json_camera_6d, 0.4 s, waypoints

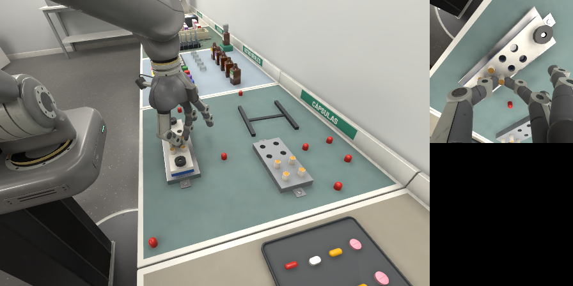R -89 -18 560, 6 76 65, 51 -58 63, 7, tips 0 -16 176, 30 97 176, 0 14 178, -30 94 177. Base. Camera 407, -6 -76 -65
{"arm": {"position": [-0.089, -0.018, 0.560], "rotation": [-0.857, -0.291, 0.426, 0.511, -0.583, 0.632], "gripper": 0.007, "thumb": [0.000, -0.016, 0.176], "index": [0.030, 0.097, 0.176], "middle": [0.000, 0.014, 0.178], "ring": [-0.030, 0.094, 0.177]}, "base": [0.000, 0.000, 0.000]}

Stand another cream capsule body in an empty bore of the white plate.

{"arm": {"position": [-0.089, -0.016, 0.561], "rotation": [-0.857, -0.290, 0.426, 0.511, -0.584, 0.631], "gripper": 0.000, "thumb": [0.000, -0.009, 0.173], "index": [0.030, 0.097, 0.176], "middle": [0.000, 0.001, 0.173], "ring": [-0.030, 0.094, 0.177]}, "base": [0.000, 0.000, 0.000]}
